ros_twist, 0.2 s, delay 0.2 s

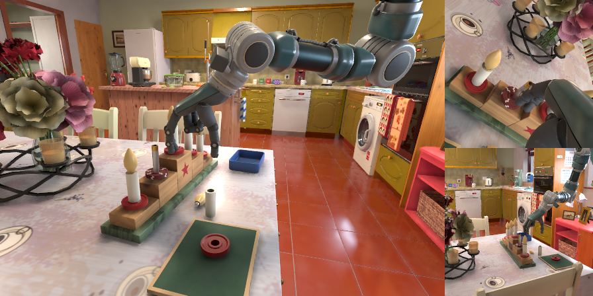R 430 -167 149, 0 0 -100, 98 -20 0, 79, tips 15 0 124, 24 93 126, 6 94 125, -10 40 65, -22 40 59. Base. Camera 314 284 297, 12 -95 -30, -99 -13 2

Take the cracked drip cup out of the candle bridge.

twist: {linear: {x: 0.160, y: -0.032, z: -0.007}, angular: {x: 0.00, y: 0.00, z: 0.00}}
gripper: {position: 0.079}
thumb: {thumb_x: 0.000, thumb_y: 0.000, thumb_z: 0.000}
index: {index_x: 0.000, index_y: 0.000, index_z: 0.000}
middle: {middle_x: 0.000, middle_y: 0.000, middle_z: 0.000}
ring: {ring_x: 0.000, ring_y: 0.000, ring_z: 0.000}
little: {little_x: 0.000, little_y: 0.000, little_z: 0.000}
cmd_vel: {linear: {x: 0.000, y: 0.000}, angular: {z: 0.00}}
